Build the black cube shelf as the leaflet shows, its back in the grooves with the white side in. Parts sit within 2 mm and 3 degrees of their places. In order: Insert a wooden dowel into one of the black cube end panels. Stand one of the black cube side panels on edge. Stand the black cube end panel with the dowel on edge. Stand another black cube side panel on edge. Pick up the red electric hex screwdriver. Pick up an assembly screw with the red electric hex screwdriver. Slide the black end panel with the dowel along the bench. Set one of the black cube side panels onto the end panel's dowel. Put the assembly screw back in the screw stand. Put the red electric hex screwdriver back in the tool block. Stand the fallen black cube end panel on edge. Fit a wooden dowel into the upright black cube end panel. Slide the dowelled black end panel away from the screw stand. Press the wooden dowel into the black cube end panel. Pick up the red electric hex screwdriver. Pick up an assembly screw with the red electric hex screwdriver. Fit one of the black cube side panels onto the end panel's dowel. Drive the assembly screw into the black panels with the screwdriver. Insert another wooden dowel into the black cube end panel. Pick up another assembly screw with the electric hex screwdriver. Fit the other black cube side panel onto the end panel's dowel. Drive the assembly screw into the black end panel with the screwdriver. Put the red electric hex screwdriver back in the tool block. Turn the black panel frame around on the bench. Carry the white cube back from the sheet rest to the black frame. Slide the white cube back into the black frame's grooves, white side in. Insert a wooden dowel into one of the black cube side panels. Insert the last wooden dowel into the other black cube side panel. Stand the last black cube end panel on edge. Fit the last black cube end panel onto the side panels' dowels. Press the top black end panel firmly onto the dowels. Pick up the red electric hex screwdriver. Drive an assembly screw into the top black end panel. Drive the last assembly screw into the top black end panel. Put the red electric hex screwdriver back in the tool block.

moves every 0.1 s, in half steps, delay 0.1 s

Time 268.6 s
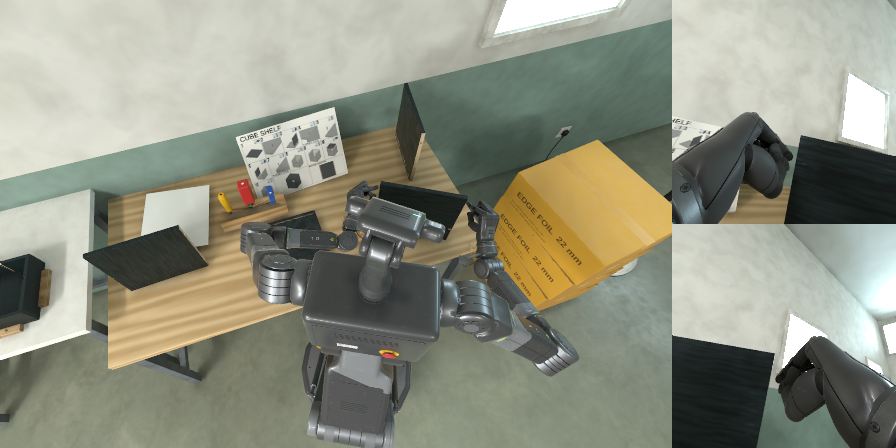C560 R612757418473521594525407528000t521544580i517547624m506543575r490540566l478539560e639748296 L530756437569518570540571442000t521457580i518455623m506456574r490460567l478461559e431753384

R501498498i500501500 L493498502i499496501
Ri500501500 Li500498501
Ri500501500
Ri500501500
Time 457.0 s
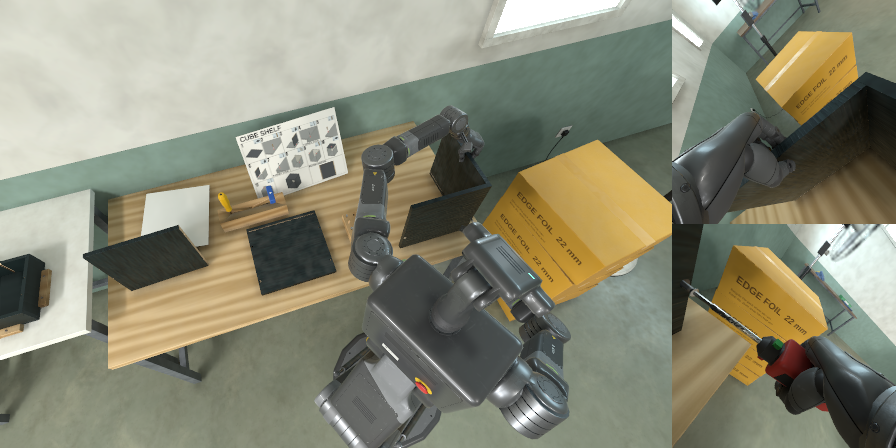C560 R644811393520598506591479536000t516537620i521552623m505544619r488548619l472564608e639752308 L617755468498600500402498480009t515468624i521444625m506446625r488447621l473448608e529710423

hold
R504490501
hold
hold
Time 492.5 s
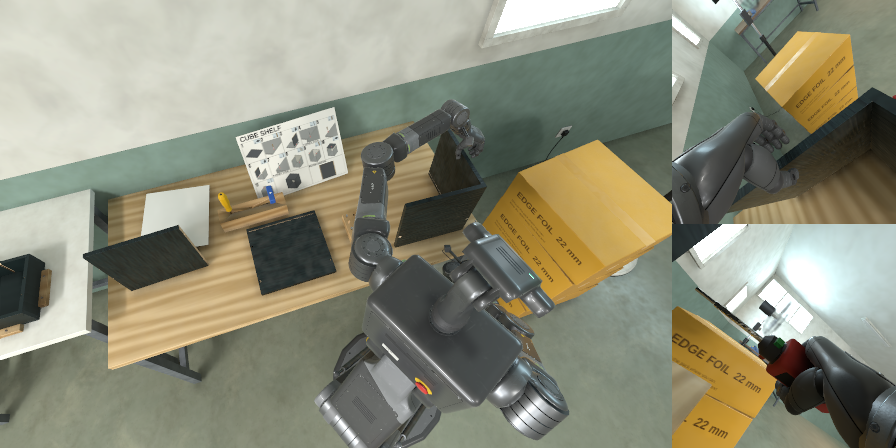C560 R652804393581553525549415521000t516538619i520551622m505544619r488547621l472561609e621762309 L615747468496600499402495480040t515481624i521426625m504426625r487426622l472423609e529707423

R502494488498500509500 L423448458498534499500
R502496488498500509500 L408494452498540499500e409508501
R503496490497500510500r501498499 L406528450498542499500e410518497
R503496490497500510500 L406554450498542499500e409526491
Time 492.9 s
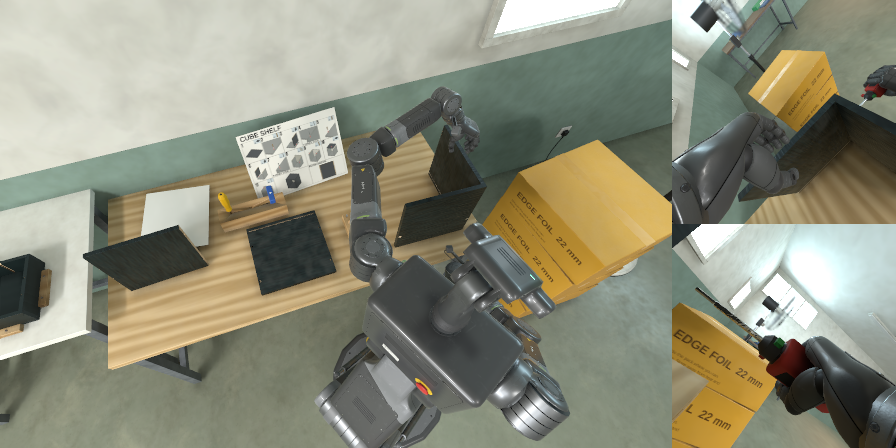C560 R652804392578557525553418522000t516538619i520551622m505544619r488549621l472562609e625762307 L602736461496600499400496499040t515481624i521426625m504426625r487426622l472423609e517704424

R504494488498500509500 L409562450498542499500e416530486
R503496487498500509500r500498499l501498500 L409568450498542499500e417526482
R504494488498500509500 L409566450498542499500e424520480
R503496490498500509500 L409566450498542499500e426514477
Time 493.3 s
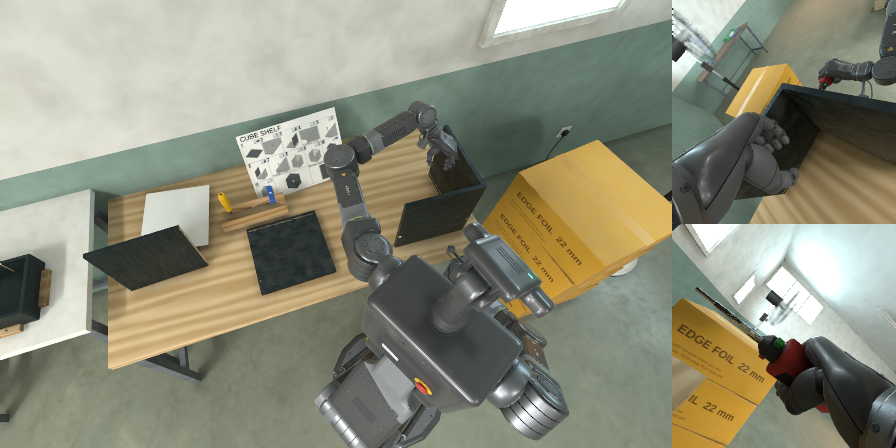C560 R653804390575562524558422524000t516538619i520551622m505544619r488548621l472562609e629762304 L585747453497600500404497526040t515481624i521426625m504426625r487426622l472423609e500709421

R503494490498500509500 L409564450498540499500
R502496488497500510500 L409566450498540499500
R504496488497500510500 L408566452500540500500
R503494490498500509500 L411564451500540500500
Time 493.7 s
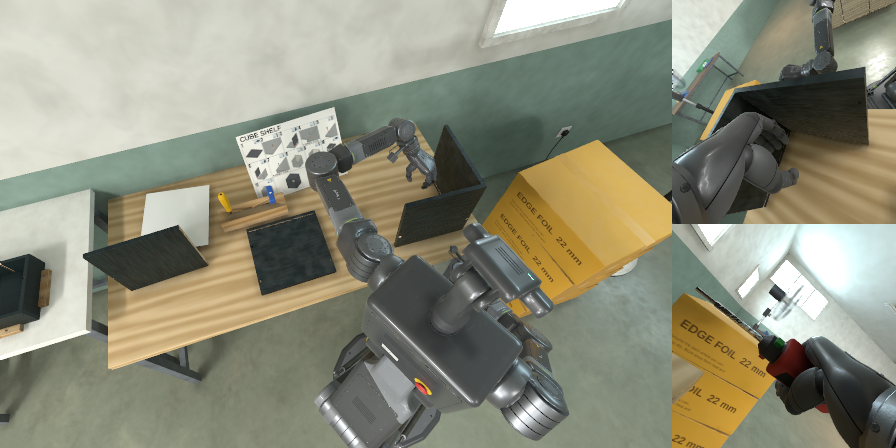C560 R653804388571567522562426525000t516538619i520551622m505544619r488547620l472562609e632762302 L567761443498600500414499552040t515481624i521426625m504426625r487426622l472423609e486711416

R504496488498500509500 L408564452498542499500
R502494488498500509500 L411564451498542499500
R502496488498500509500 L410564453498540499500
R503496490498500509500 L411564451500540500500
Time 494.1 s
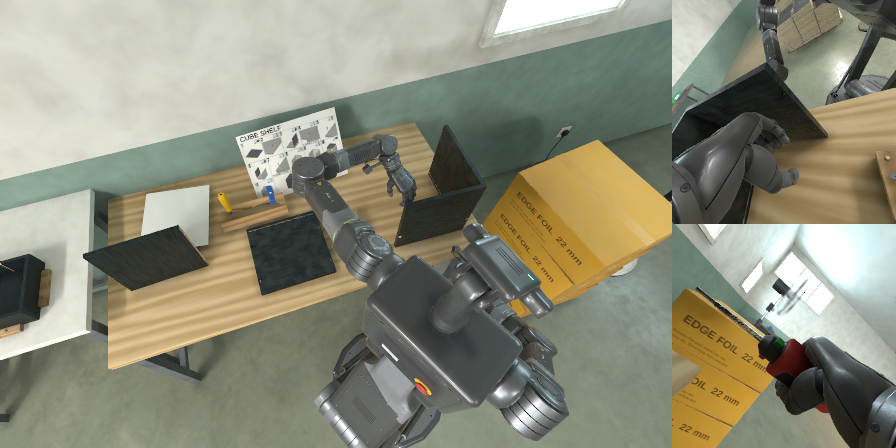C560 R654804386567571521566430526000t516538619i520551622m505544619r488547620l472562609e634762299 L550773435500600500431499573040t515481624i521426625m504426625r487426622l472423609e476710411

R504496488498500509500 L410562453500540500500
R503494490498500509500 L411564451500542500500
R504496488498500509500l501497499 L414560454498540499500
R502496491497500507500 L429550461498532499500
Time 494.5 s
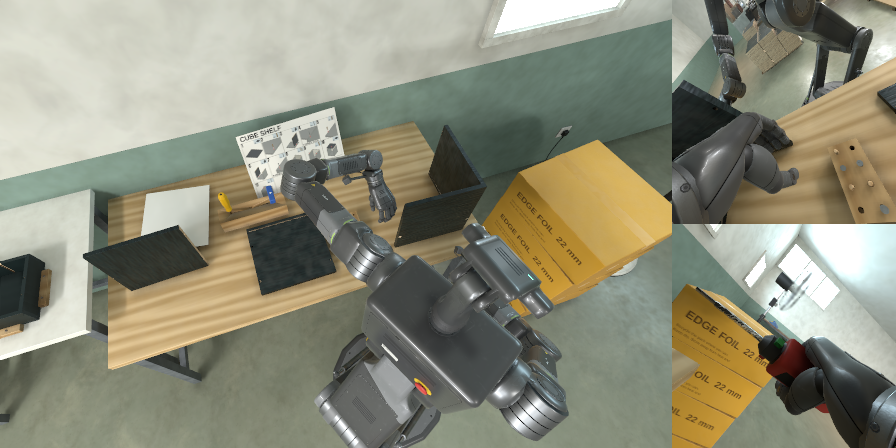C560 R654804384563575520570434527000t516538619i520551622m505544619r488547620l472562609e636762297 L533786426500600501453500589040t515481624i521426625m504426625r487426622l472423609e469707407

R501498493498500506500 L447536473500524500500
R501496496 L471518485
hold
hold
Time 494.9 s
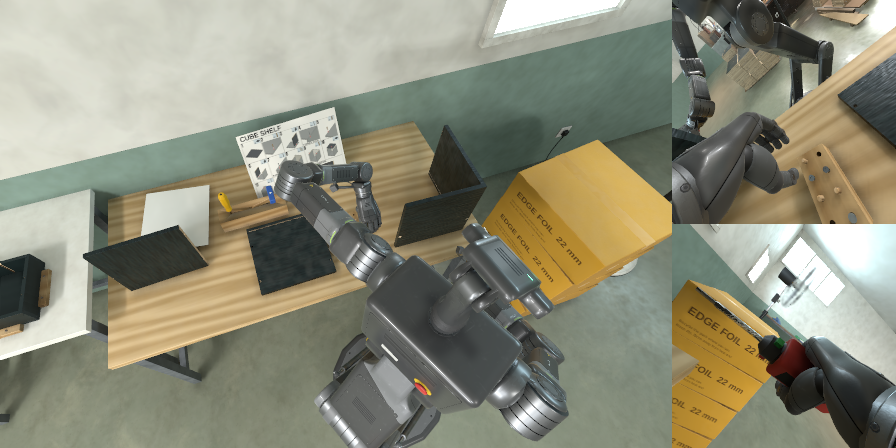C560 R655804383560577519572437528000t516538619i520551622m505544619r488547620l472561609e638762296 L522794420501600500469500595040t515481624i521426625m504426625r487426622l472423609e467706405

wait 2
L501498498
L503498500
hold
L503498500
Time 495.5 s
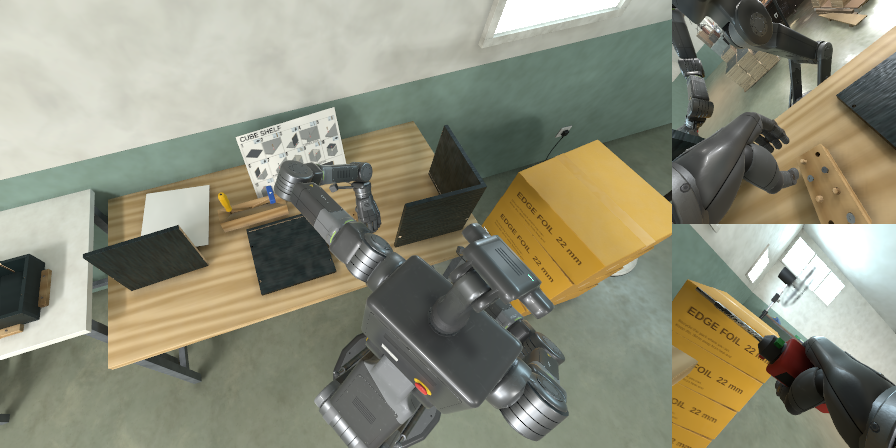C560 R655804383560577519572437528000t516538619i520551622m505544619r488547620l472561609e638762296 L522794420500600500469500595040t515481624i521426625m504426625r487426622l472423609e467706405

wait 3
Lt500501500i500498500m500501499
Lt500508502i499489502m501512493r500506498l501502500
Lt500519502i497479501m501524477r501523484l503516496
Lt500526499i495474498m502527459r502533464l506533481
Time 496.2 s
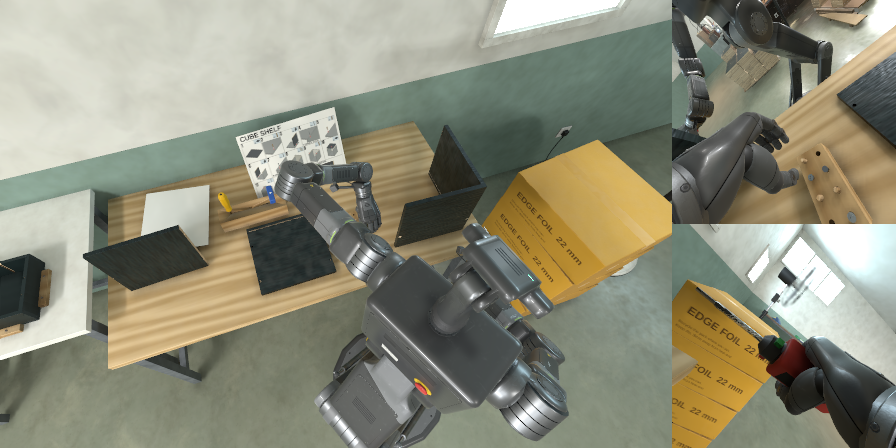C560 R655804383560577519572437528000t516538619i520551622m505544619r488547620l472561609e638762296 L522795420500600500469500595043t515483625i521422626m504430623r487427621l472424609e467706405

Lt500522497i495481496m502516463r502523456l506534459
Lr501509467l502518459
Lm500501490l501504476
Lm500500495l500499491
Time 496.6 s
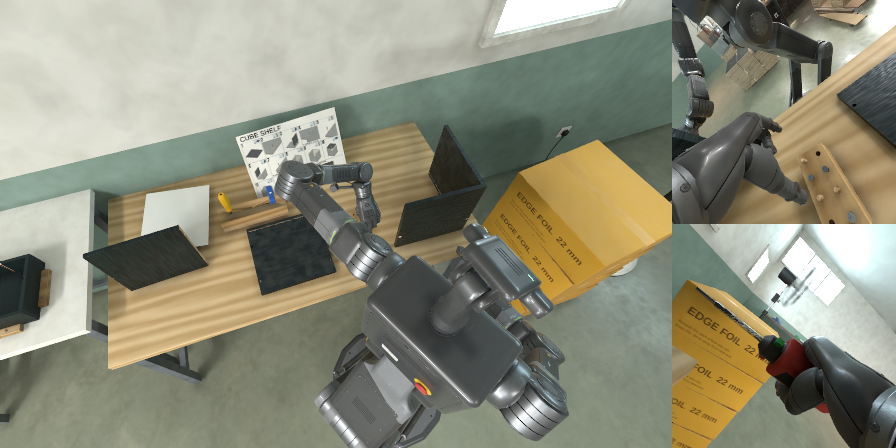C560 R655804383560577519572437528000t516538619i520551622m505544619r488547620l472561609e638762296 L522795420500600500469500595070t515511624i515396624m506457579r490460575l479462570e467706405

Lr500500498l500499497
Lr500500498l500499497
Lr500500498
Lr500500498
Lr500500498
Lt500495501i500512502
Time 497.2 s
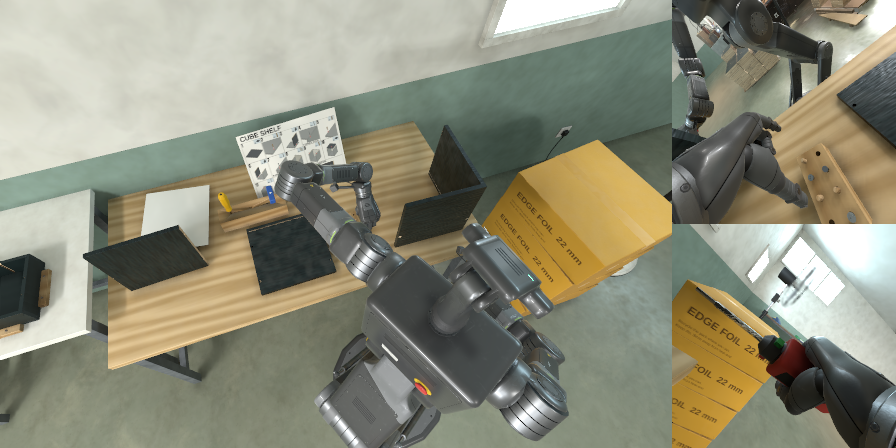C560 R655804383560577519572437528000t516538619i520551622m505544619r488547620l472561609e638762296 L522795420500600500469500595072t515512623i515395623m506457575r490460568l478461559e467706405

Lt500490501i500517502
Lt500488501i500516501
Rl502498500 Lt500487500i500512500
Lt500488500i500512500
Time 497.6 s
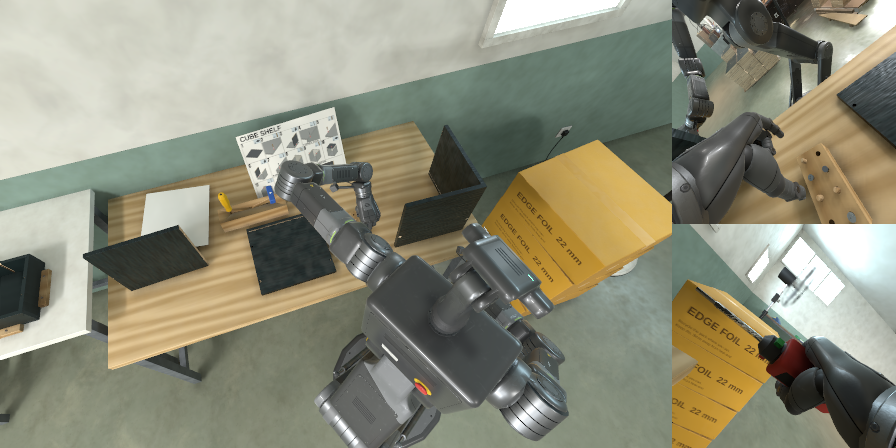C560 R655804383560577519572437528000t516538619i520551622m505544619r488547620l472561609e638762296 L522795420500600500469500595054t515502624i515411625m506457575r490460567l478461559e467706405

Lt500488500i500512500
Lt500488500i500512500
Lt500489500i500512500
Lt500490500i500512500
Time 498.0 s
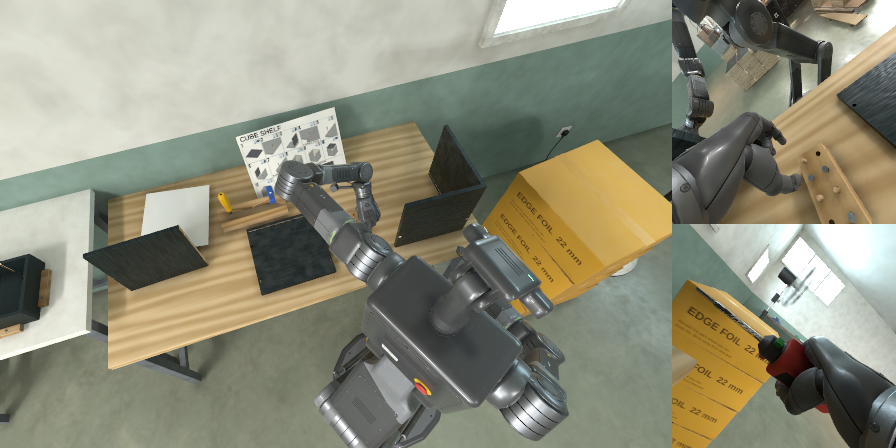C560 R655804383560577519572437528000t516538619i520551622m505544619r488547620l472561609e638762296 L522795420500600500469500595031t515487624i515426625m506457574r490460567l478461559e467706405

Lt500491500i500505500
Lt500490500i500505500
Lt500497499i500504499
Lt501485496i503520494m500500498r500499498l501500499
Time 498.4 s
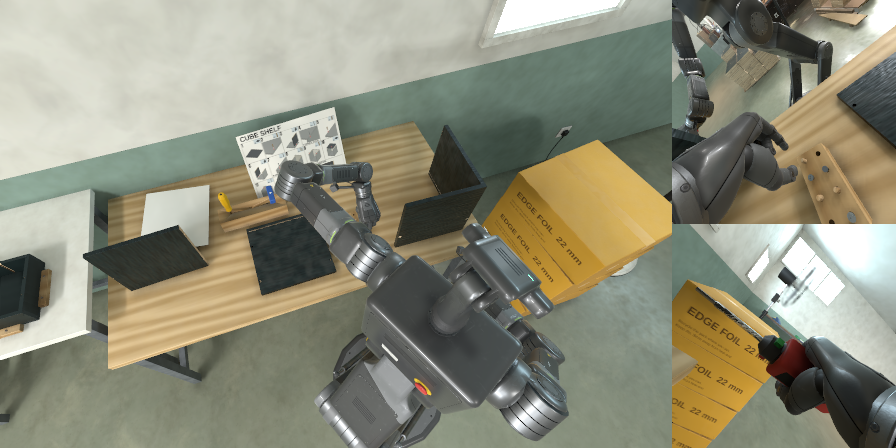C560 R655804383560577519572437528000t516538619i520551622m505544619r488547620l472561609e638762296 L522795420500600500469500595014t515475625i515436626m506457574r490460567l478461559e467706405

Lt500497500i500501500m501500500r500500499l501500500
Lm500500501
Lt500502501i499495502m500500501
Lt500500501i500496501
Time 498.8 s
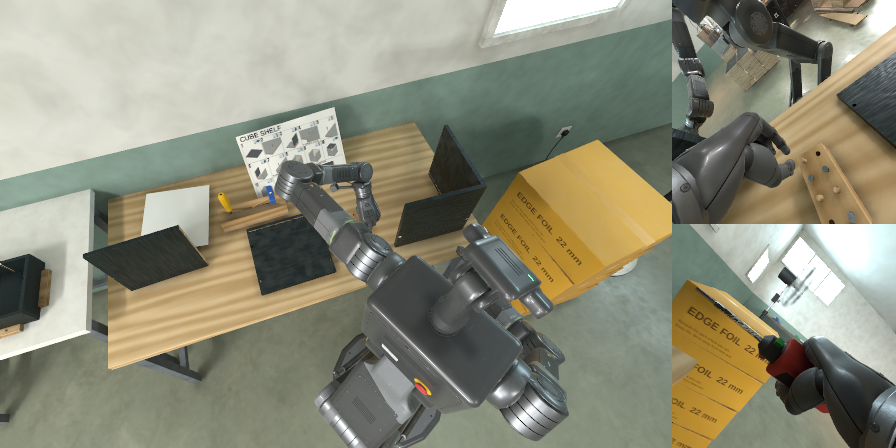C560 R655804383560577519572437528000t516538619i520551622m505544619r488547620l472561609e638762296 L522795420500600500469500595005t515469624i516442625m507457574r490460566l479461559e467706405

Li500497500
hold
hold
hold
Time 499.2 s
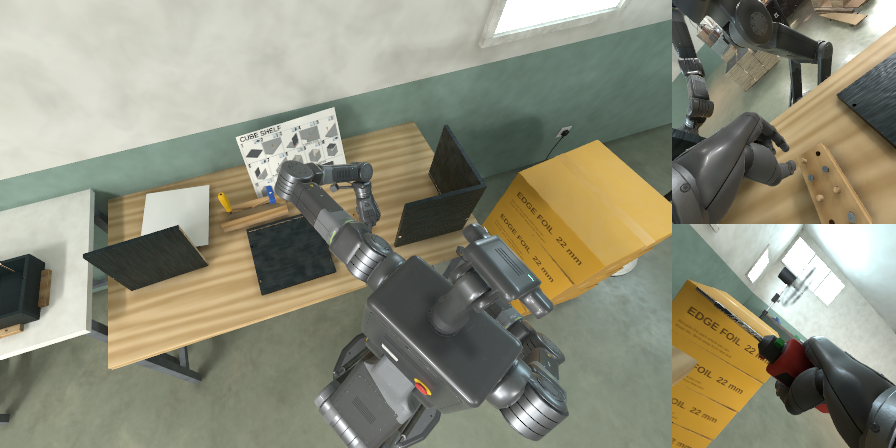C560 R655804383560577519572437528000t516538619i520551622m505544619r488547620l472561609e638762296 L522795420500600500469500595007t515469625i516438625m506457575r490460566l479461559e467706405

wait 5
L497510497
L494522498499502502500
L494534498
L496538499
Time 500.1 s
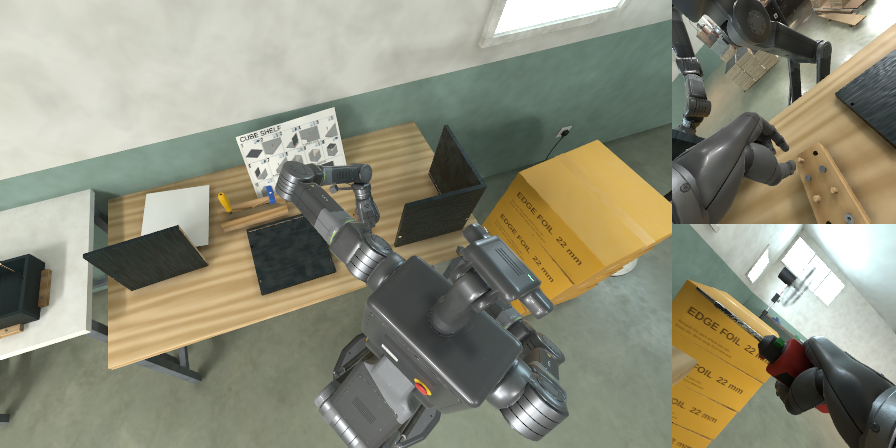C560 R655804383560577519572437528000t516538619i520551622m505544619r488547620l472561609e638762296 L521797420500600500470500595007t515469625i516438625m506457575r490460566l479461559e467707406

L498534499
L498528499
L500520497
L500516497
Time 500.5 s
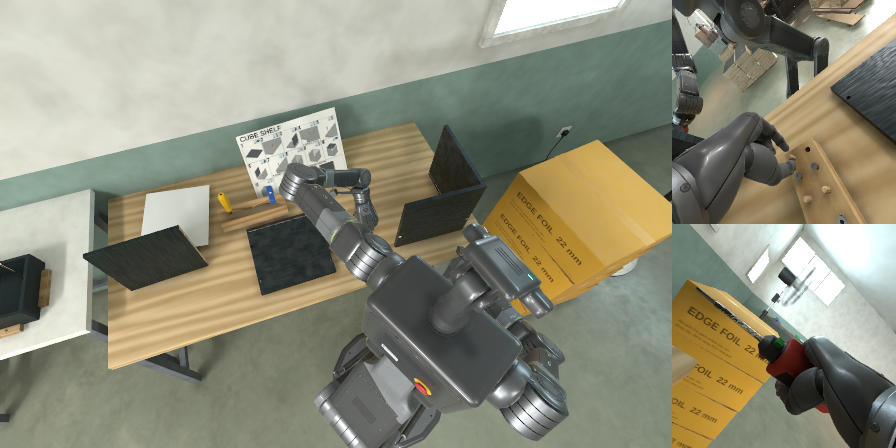C560 R655804383560577519572437528000t516538619i520551622m505544619r488547620l472561609e638762296 L521803420500600499470501595007t515469625i516438625m506457575r490460566l479461559e469710407

hold
hold
hold
Lt500496500i500501501
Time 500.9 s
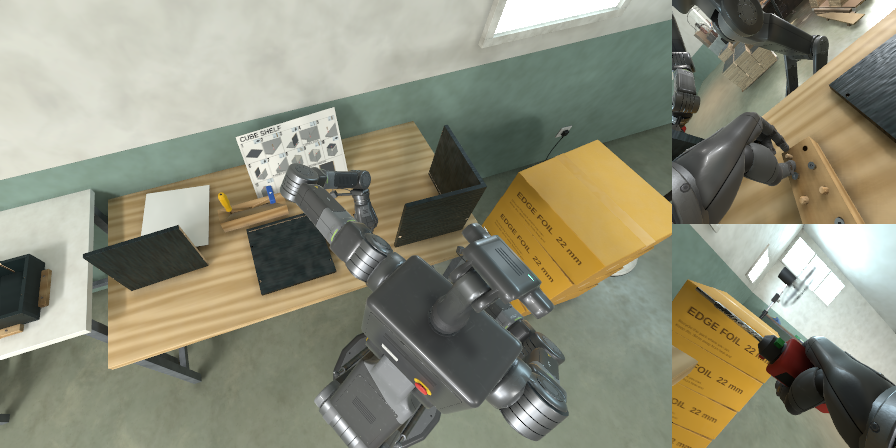C560 R655804383560577519572437528000t516538619i520551622m505544619r488547620l472561609e638762296 L520806420500600499470501595007t515469625i516438625m506457575r490460566l479461559e470712407

Lt500494500i500503501
Lt500494500i500505500
L501498498t500494500i501507500
Lt500495500i501507500
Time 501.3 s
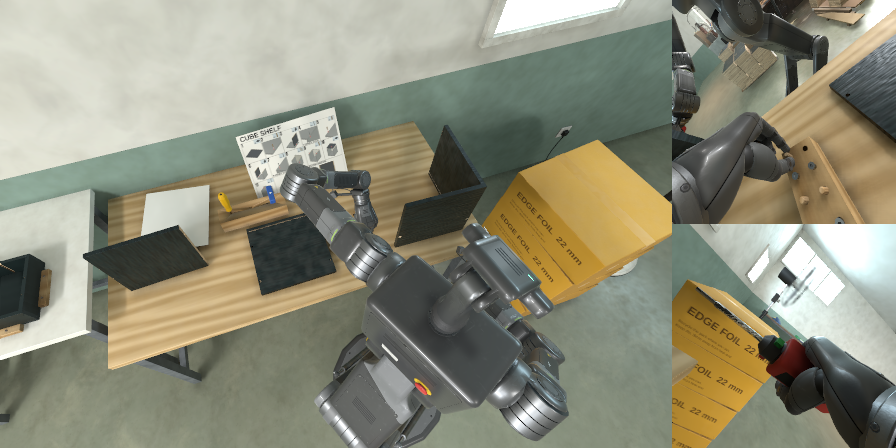C560 R655804383560577519572437528000t516538619i520551622m505544619r488547620l472561609e638762296 L520806420500600499470500595000t515463625i516441626m506457575r490460566l479461559e470712407

Lt500498499i500503499
Lt501493497i501506497m500500498r500499498l500500499
Lm500500497r500500497l500500497
Lm500500497
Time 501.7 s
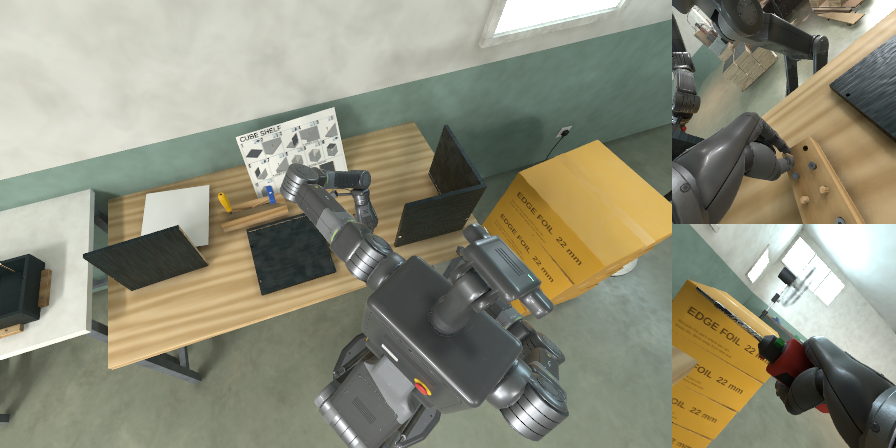C560 R655804383560577519572437528000t516538619i520551622m505544619r488547620l472561609e638762296 L521806420500600499470501595000t515462625i516444627m506457573r490460565l479461558e470712407

Lm500500497r500500497l500500498
Lt500496499m500500497r500500497l500499498
Lm500500497r500499498
Lm500500497r500499498
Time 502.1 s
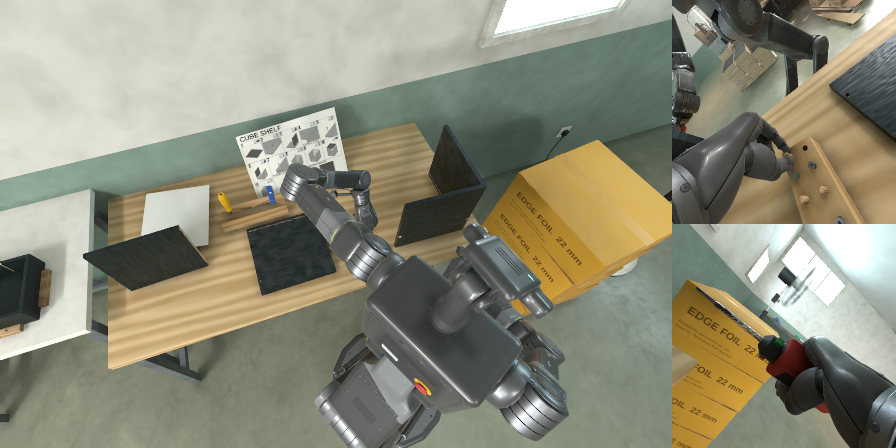C560 R655804383560577519572437528000t516538619i520551622m505544619r488547620l472561609e638762296 L521806420500600499470500595000t515462624i516443626m506456569r490460561l478460555e470712407

Lt501495498i500505498
L500490497
L500480497
L501464498
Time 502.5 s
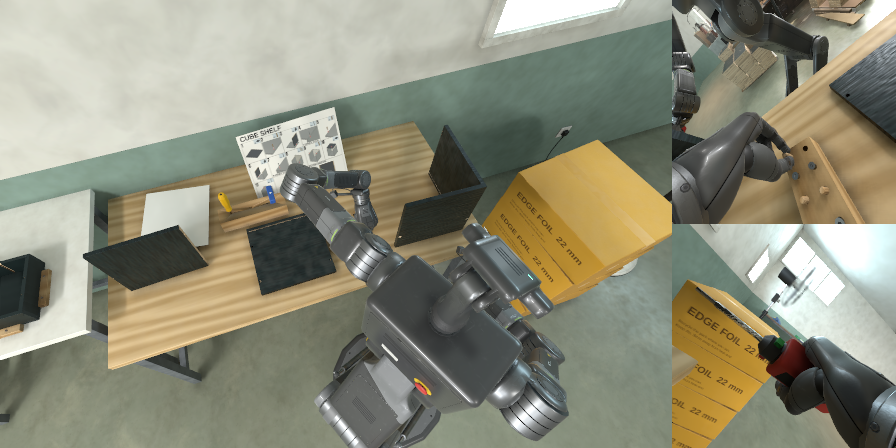C560 R655804383560577519572437528000t516538619i520551622m505544619r488547620l472561609e638762296 L520805420500600499470501595000t515462624i516443625m506456567r490459560l478459555e470711407

L501452498
L501448498
L500458497
L500472497
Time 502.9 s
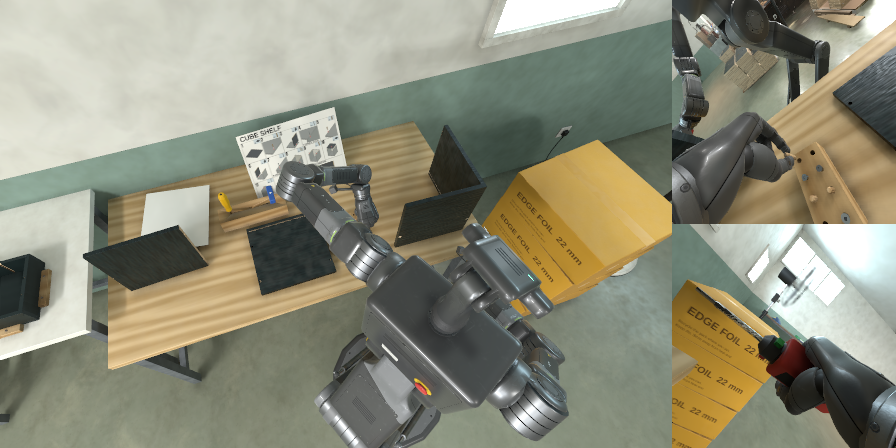C560 R655804383560577519572437528000t516538619i520551622m505544619r488547620l472561609e638762296 L521797420500600500470500595000t515462624i516443625m506456567r490459560l478459555e468708406

hold
Ri499481491l500498499 L501494498
hold
hold
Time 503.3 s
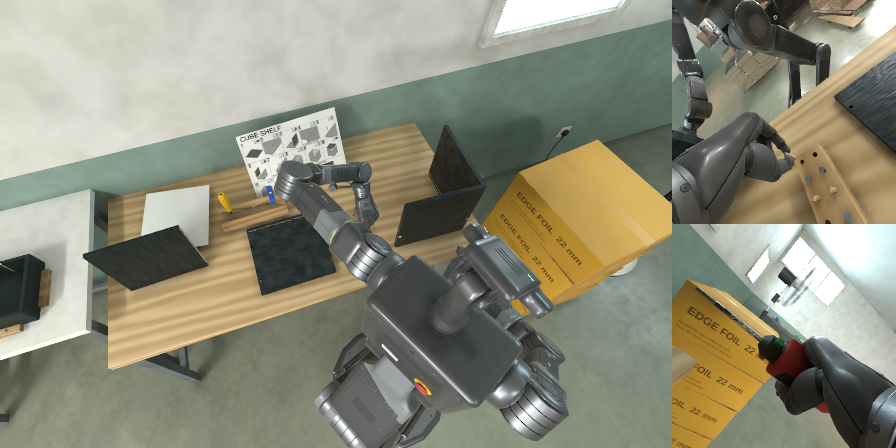C560 R655804383560577519572437528000t516538619i521551622m505544619r488547620l472561609e638762296 L521795420500600499470501595000t515462624i516443625m506456567r490459560l478459555e467706405

Ri499483492
hold
hold
Ri500481491
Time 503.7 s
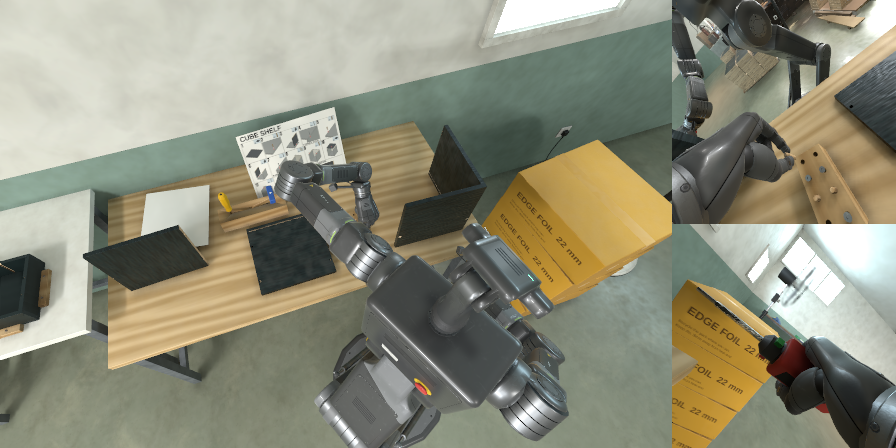C560 R655804383560577519572437528000t516538619i519551622m505544620r488547620l471561608e638762296 L521795420500600499470500595000t515462624i516443625m506456567r490459560l478459555e467706405

hold
R498498499
R490494500498496496500 L503494500498494506500
R479490501499490489500 L509490502494488511500
R465484502499482482500 L515486504489480517500
R456482503500476477500 L519482505487476523500
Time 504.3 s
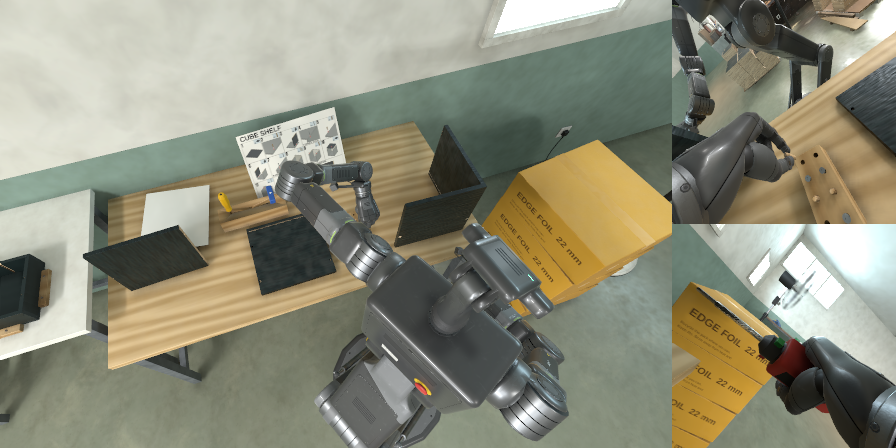C560 R653803384562575521569435530000t516538619i520551622m505544620r488547620l471561608e637762296 L521794420497600498467501594000t515462624i516443625m506456567r490459560l478459555e467707406

R451480504497474475500e503496503 L521482506484472526500
R451480504497474472500e502494507 L522480508484470526500
R451480504499474473500e502494510 L521482506484470526500e527512517
R451480504499474473500 L521482506484472526500
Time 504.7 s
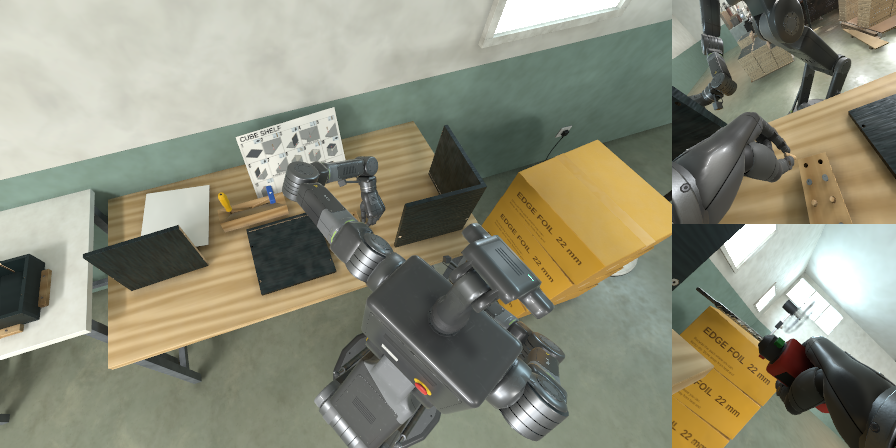C560 R644800385570565531551425541000t516538619i520551622m505544620r488547620l471561608e638762296 L524791422483597486450504587000t515462624i516443625m506456567r490459560l478459555e471711408

R451480504499474473500i499482492l502499500 L521482506486472527500
R451480504499474473500 L519482505484472526500
R451480504497474475500 L521482506486470524500
R451480504497474475500i498483493 L519482508486470524500
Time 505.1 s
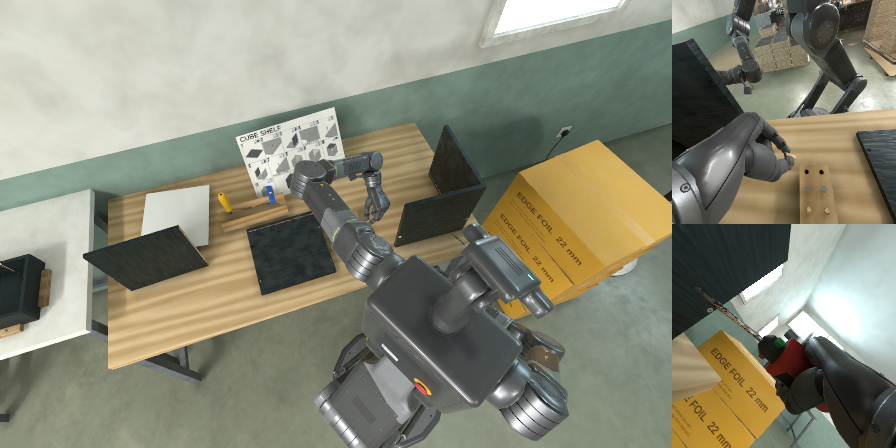C560 R636796386574553541532418548000t516538619i521551622m505544620r488547620l472561608e638761297 L527788422471592473436502577000t515462624i516443625m506456567r490459560l478459555e477713411

R452480505499474473500 L518482507484472526500
R453480504499474473500 L518482507484472526500
R453480504499474473500t500527488i498480491 L518482507484472526500
R453480504497474475500 L518484507486470527500
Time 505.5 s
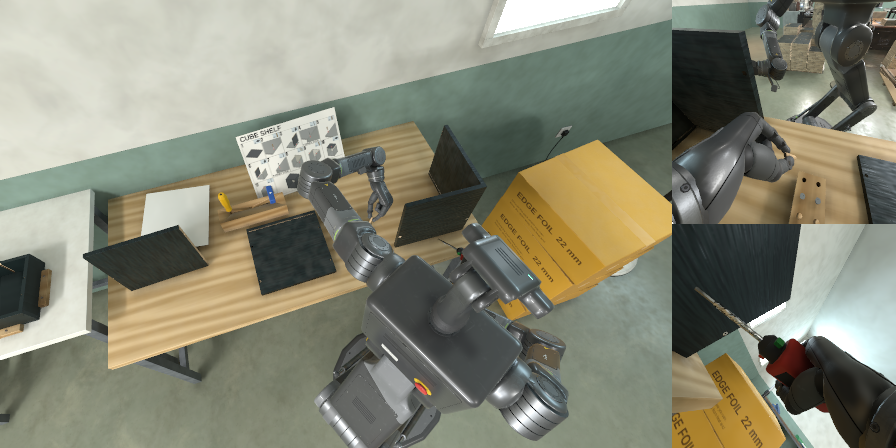C560 R627793388575540554507415553000t516538619i521553623m505544620r488548620l472562609e639760298 L530785424463583457422498563000t515462624i516443625m506456567r490459560l478459555e481716413

R453480504497474475500e506494502 L518484507484470526500
R453480504497474475500e507494501 L516484505484470526500
R453480504499474473500e507496498 L516484505484472526500
R453480504499474473500e508496496 L516482505484472526500
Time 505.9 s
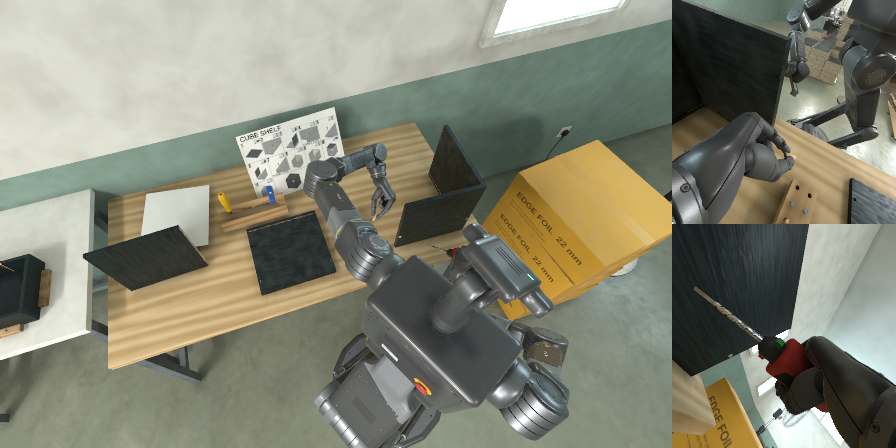C560 R616788390569526567480417553000t516538619i521552623m505544620r488548620l473562609e641758299 L534781425460569439411488545000t515462624i516443625m506456567r490459560l478459555e485718415

R455478505499474473500e510492498 L518484507486472524500
R455478505497474472500e511490499 L516484505484470526500
R455478505497474472500e513492497 L513484506484472526500
R453480504497474475500e512496492 L513484506484472526500
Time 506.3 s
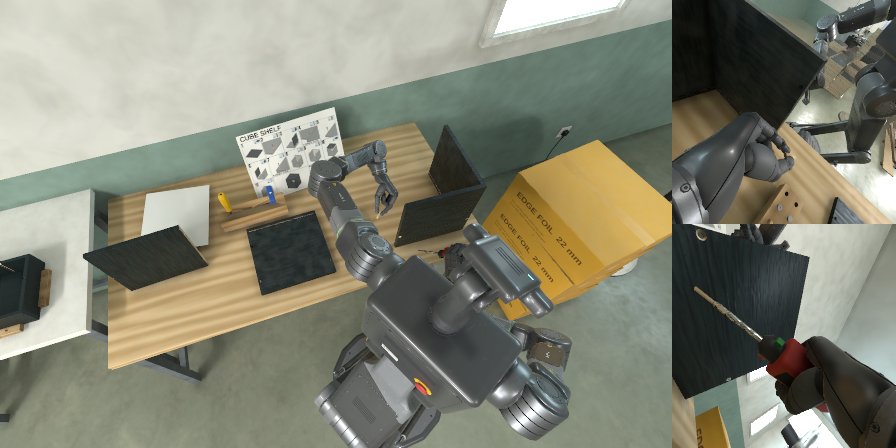C560 R607784392561514578456424548000t516538619i521552623m505544620r488548620l473562609e643757298 L537778426463555425407477529000t515462624i516443625m506456567r490459560l478459555e489719416

R456478503497474475500e512494494 L513484506484472526500
R456478503499474473500e514486501 L515482504484470526500
R455478505499472473500e515482504 L515482504484470526500
R455478505499472473500e515484504 L515482504487472526500
